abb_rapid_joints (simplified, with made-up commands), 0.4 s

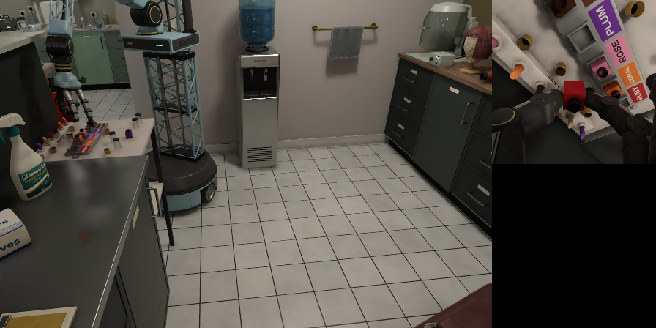R joints 3 50 17 96 -31 27 -51, 811 121 979, 20 2 -98, 9 99 4, 21, tips 0 -24 175, 30 98 176, 0 21 177, -30 95 176. Torso joints 660. Base. Camera 1719 1396 1486, -78 -37 -50, -41 91 -2
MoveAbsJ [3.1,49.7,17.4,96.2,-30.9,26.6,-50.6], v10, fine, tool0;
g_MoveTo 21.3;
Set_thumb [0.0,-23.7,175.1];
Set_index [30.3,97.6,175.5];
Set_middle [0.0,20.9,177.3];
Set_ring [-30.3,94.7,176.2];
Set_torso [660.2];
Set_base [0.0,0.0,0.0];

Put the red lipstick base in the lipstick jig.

MoveAbsJ [4.7,56.7,24.8,86.0,-33.8,32.4,-65.5], v200, fine, tool0;
g_MoveTo 6.0;
Set_thumb [0.0,-9.7,170.1];
Set_index [30.3,97.5,175.7];
Set_middle [0.0,-0.2,169.2];
Set_ring [-30.3,94.0,176.4];
